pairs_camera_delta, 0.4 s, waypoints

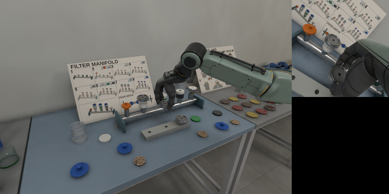R 85 28 748, 0 90 43, -46 -38 80, 49, tips 20 22 148, 31 90 150, 8 90 150, -13 50 70. Camera 473, 0 -90 -43

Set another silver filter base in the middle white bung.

position x=-5 y=-74 z=+34 rotation rx=+0.3 ry=+1.8 rz=+0.5 grip=-15 thumb thumb_x=+1 thumb_y=+25 thumb_z=-5 index index_x=-1 index_y=-13 index_z=-3 middle middle_x=+0 middle_y=-13 middle_z=-4 ring ring_x=+0 ring_y=+3 ring_z=-4
